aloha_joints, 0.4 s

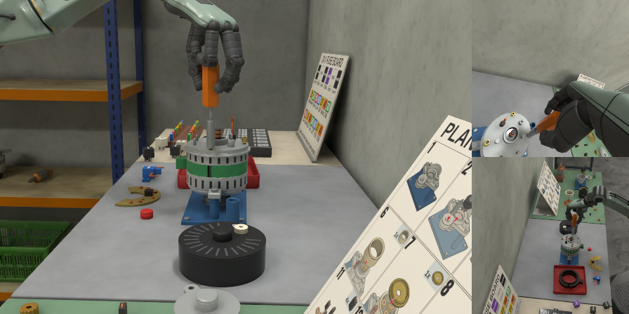R joints 15 13 108 -27 -95 41, 571 -220 257, -1 0 -100, 42 -91 -1, 34, tips 19 30 148, 31 83 150, 8 83 150, -13 48 79. Torso joints 817. Base. Camera 238 -950 323, 45 86 -25, 89 -46 2
[0.269, 0.226, 1.885, -0.478, -1.655, 0.708, 0.30, 0.019, 0.030, 0.148, 0.031, 0.083, 0.150, 0.008, 0.083, 0.150, -0.013, 0.048, 0.079, 0.817, 0.000, 0.000, 0.000]

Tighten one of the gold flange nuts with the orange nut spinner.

[0.437, 0.169, 1.962, -0.053, -1.490, 0.080, 0.30, 0.019, 0.030, 0.148, 0.031, 0.083, 0.150, 0.008, 0.084, 0.150, -0.013, 0.048, 0.079, 0.817, 0.000, 0.000, 0.000]
